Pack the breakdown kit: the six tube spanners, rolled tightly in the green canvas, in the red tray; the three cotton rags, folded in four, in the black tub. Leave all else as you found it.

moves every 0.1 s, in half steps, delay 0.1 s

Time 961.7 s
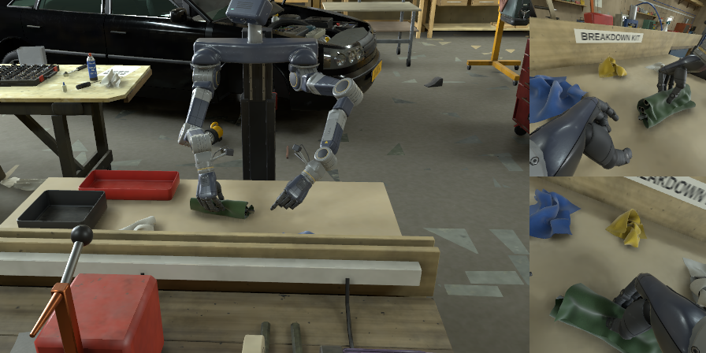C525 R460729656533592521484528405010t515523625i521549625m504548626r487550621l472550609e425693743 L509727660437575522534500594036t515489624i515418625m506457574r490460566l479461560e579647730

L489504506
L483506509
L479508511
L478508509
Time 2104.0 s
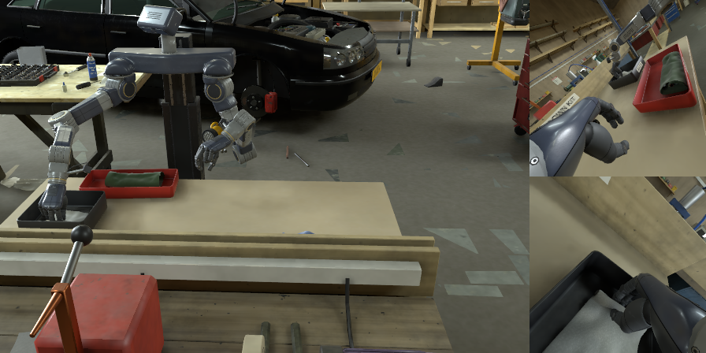C525 R325732635500600500494500400001t515540623i523556625m506556625r490542558l478540552e302677736 L442711706472594480577534554030t515476625i524431625m506431625r490460566l479461560e477726781

Rt500488502i501510500m501510500r500498507
Rt500489502m500508501r500499505l500500504
Rt500495500m500503500
Rt500499500r500500502l500500501
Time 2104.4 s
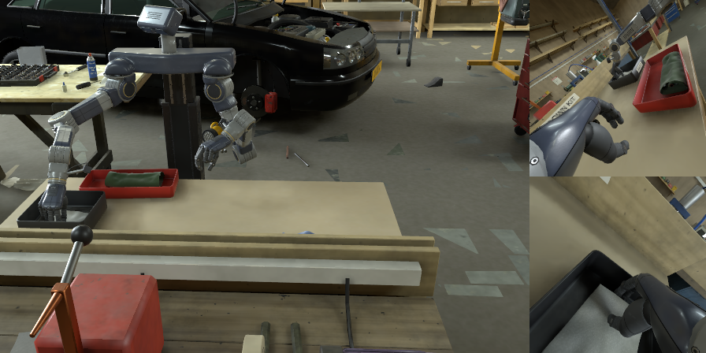C525 R325732635500600500494500400023t515528625i524566625m506566625r490540565l479539558e302677736 L442711706472594480577534554030t515476625i524431625m506431625r490460566l479461560e477726781

R500498503l500500501
hold
R502498504
hold
R500498506
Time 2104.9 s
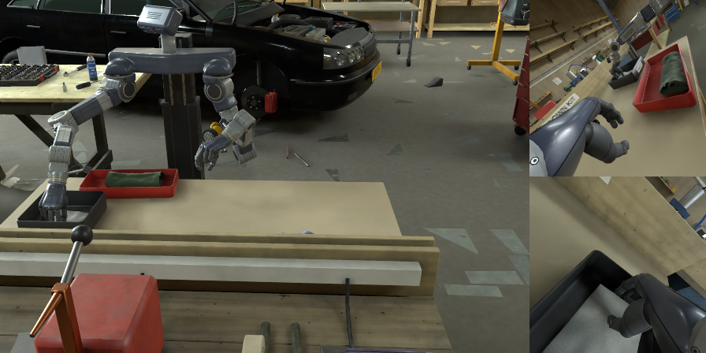C525 R325731635500600500494500400023t515528625i524566626m506566625r490540566l478539559e301677736 L442711706472594480577534554030t515476625i524431625m506431625r490460566l479461560e477726781

Rm500499500
hold
hold
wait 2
R501476501
